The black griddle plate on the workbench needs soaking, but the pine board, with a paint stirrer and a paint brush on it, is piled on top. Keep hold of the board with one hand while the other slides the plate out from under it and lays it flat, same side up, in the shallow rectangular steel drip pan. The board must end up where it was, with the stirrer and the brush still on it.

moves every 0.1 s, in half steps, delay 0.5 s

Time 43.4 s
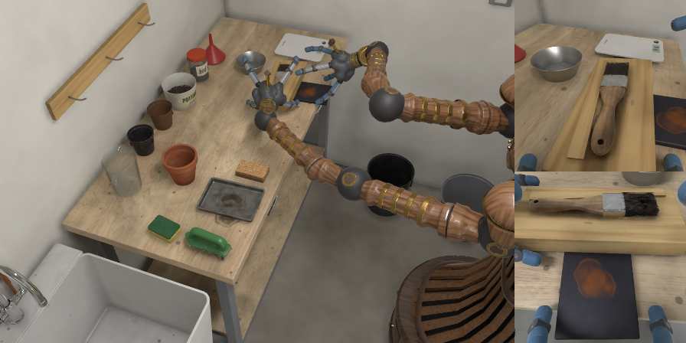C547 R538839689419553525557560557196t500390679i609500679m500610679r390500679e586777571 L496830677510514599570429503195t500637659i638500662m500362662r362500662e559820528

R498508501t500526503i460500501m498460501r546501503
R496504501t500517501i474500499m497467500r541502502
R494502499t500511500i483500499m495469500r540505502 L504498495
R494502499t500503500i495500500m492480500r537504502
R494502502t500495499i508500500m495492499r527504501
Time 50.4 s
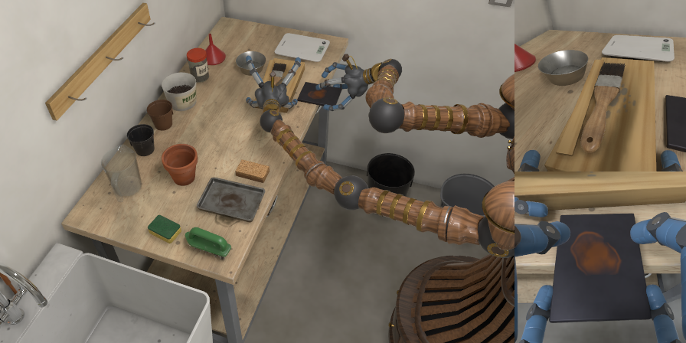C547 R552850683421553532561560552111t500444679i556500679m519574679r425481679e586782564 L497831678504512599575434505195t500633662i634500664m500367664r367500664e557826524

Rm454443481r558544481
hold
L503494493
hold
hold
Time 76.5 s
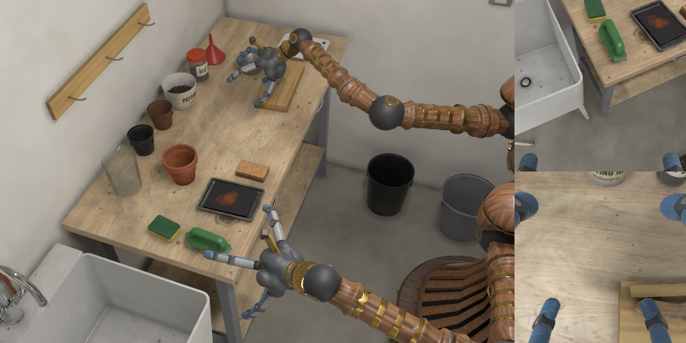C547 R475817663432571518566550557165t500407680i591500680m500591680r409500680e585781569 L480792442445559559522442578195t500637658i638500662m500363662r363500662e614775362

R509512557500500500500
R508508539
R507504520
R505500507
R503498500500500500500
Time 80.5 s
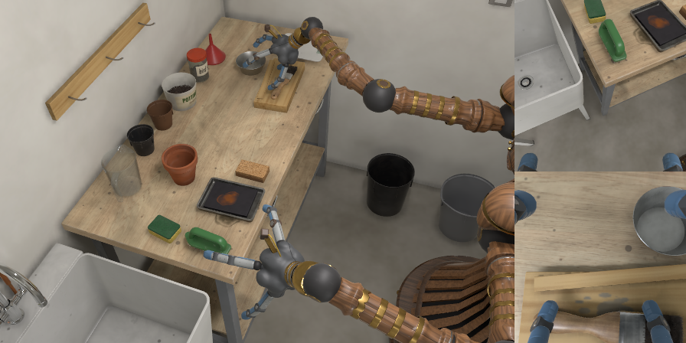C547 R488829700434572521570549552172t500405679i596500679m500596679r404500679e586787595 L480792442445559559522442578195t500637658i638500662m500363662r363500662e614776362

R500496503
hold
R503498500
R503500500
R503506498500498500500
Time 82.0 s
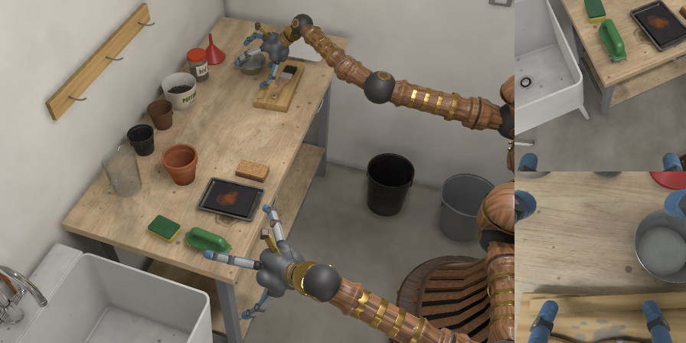C547 R479831703433572518567549556172t500405679i596500679m500596679r404500679e588789607 L480792442445559559522442578195t500637658i638500662m500363662r363500662e614776362

R508512501m498501499
R513510498r497503500
R517510496m495504499r496504500
R519508496r494506499
R520508498m494506499r492506499
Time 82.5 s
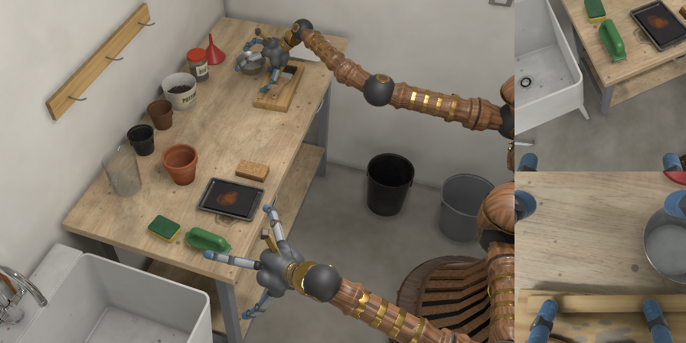C547 R479835702432572516566549558170t500405679i596500679m502595679r406499679e587791606 L481792442445559559522442578195t500637658i638500662m500363662r363500662e614776362

R518508497m494507499r491507499
R513506498m499503500r490508498
Rm499503500r496503499
R506504501
R506504501r495502499
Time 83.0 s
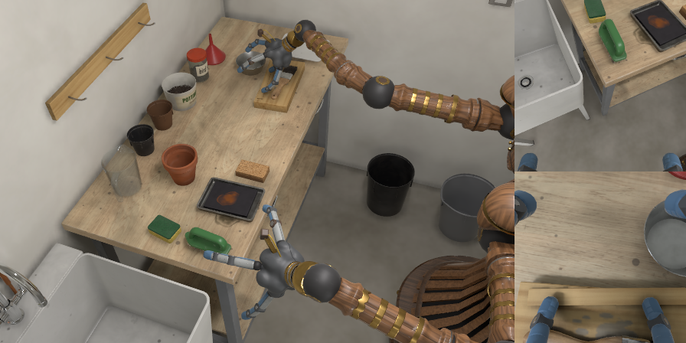C547 R482836701432572516566549558167t500405679i596500679m503592679r409496680e586791602 L480792442445559559522442578195t500637658i638500661m500363662r363500662e614776362

hold
hold
R504494502m498504499r494503499
R502486503
R495476503500502503500m500502500
R487472502501506504500m501499500r502498500
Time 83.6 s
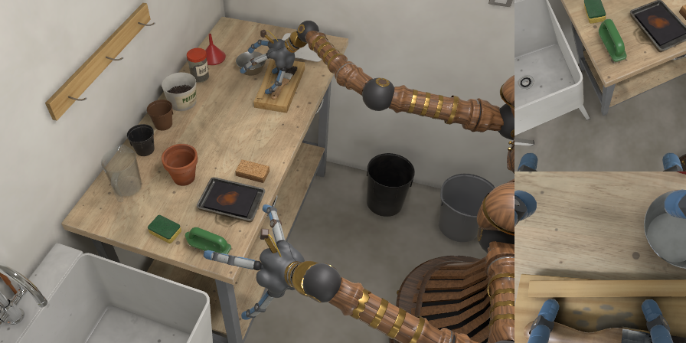C547 R484836700432572516566549557170t500405679i596500679m500594679r406500679e586790600 L480792442445559559522442578195t500637658i638500661m500363662r363500662e614776362

R473478504502508506500r503498500
R460486506503508508500m501498500r503498500
R458496510502506506500
R460502509502504506500
R465508510501504504500
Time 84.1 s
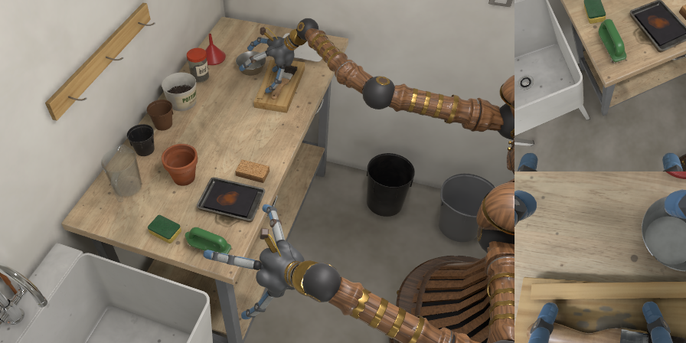C547 R483833701432571517566550556174t500405679i596500679m499598679r401503678e586789600 L480792443445559559522442578195t500637658i638500661m500363662r363500662e614776362

R470512506501504504500
R482516505
R494520502
R502522503
R503522500
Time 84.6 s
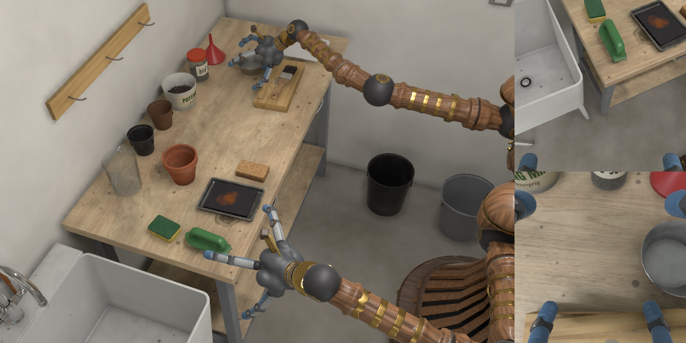C547 R472831703430568522567552553172t500405679i596500679m500596679r404500678e587791606 L480792443445559559522442578195t500637658i638500662m500363662r363500662e614776362

R504516499
R507508500
R513502498
R517500496
R517498493
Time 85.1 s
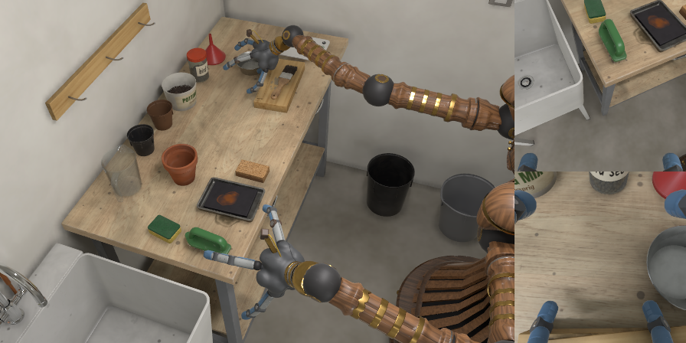C547 R468837704429567523567553552172t500405679i596500679m500596679r404500678e588795610 L480792442445559559522442578195t500637658i638500662m500363662r363500662e614776362

R515498494
R515500494500502500500
R514500492
R513500491
R511502492
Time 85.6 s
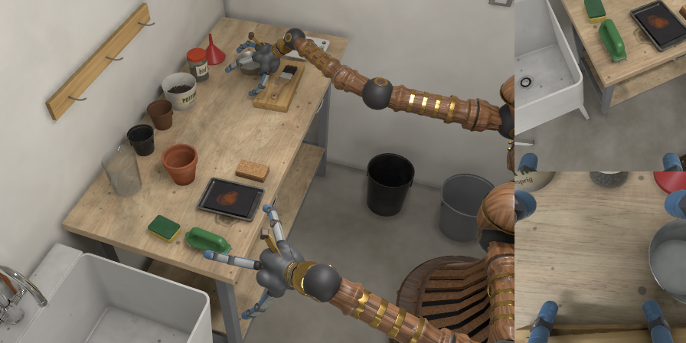C547 R470839703429567523567553553171t500405679i596500679m501595679r404500678e587796607 L480792442445559559522442578195t500637658i638500661m500363662r363500662e614776362

R512502489m497503500r498501500
R512502489m496503500
R510504490m495504499r495502500
R510504493m494505499
Rm493506499r494503499
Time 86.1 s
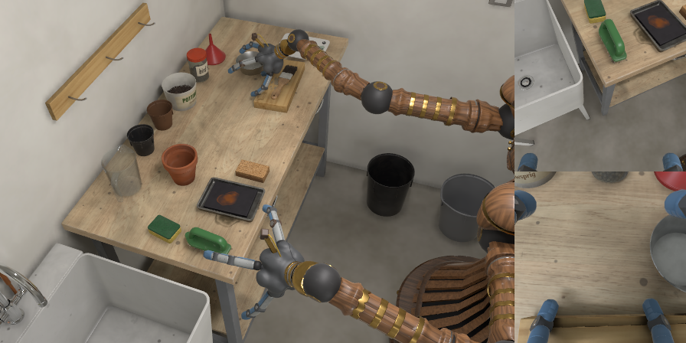C547 R472838701429566524567553552169t500405679i596500679m503593679r407499679e586795601 L480792442445559559522442578195t500637658i638500661m500363662r363500662e614776362

Rr493503499
Rm493507498r493503498
Rm492507498r492503498
R506506498m492508498
R507506495m492508498r492503498
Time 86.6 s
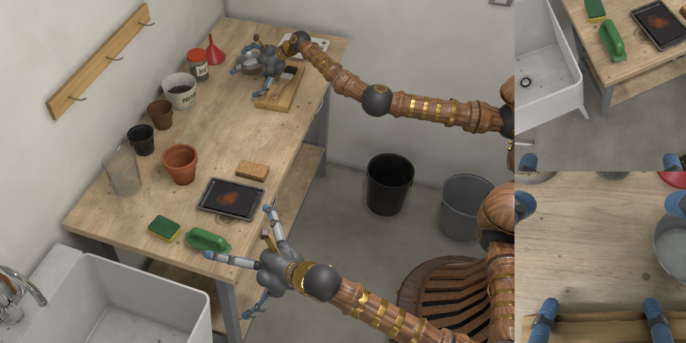C547 R474838699429566524567553553168t500405679i596500679m503592680r408499680e585794597 L480792442445559559522442578195t500637658i638500661m500363662r363500662e614776362

R507508493
R509508491497504500500m492509498r492503498
R510510490m491509497r492503497
R507512490r492502497
R506512491
R504506495m490509497
R500500497
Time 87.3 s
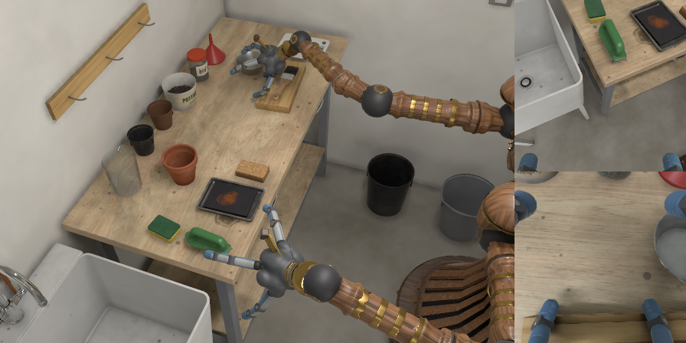C547 R475838698429566524567552553169t500405679i596500679m502594679r406500679e585794596 L480792442445559559522442578195t500637658i638500661m500363662r363500662e614776362

R500490500r494502499
R498478501m491507498
R504460502498504501500m494505499r503499501e503478508
R512444504t500498500i501500500m500502501r504498502
R521438502m506497502r505498502
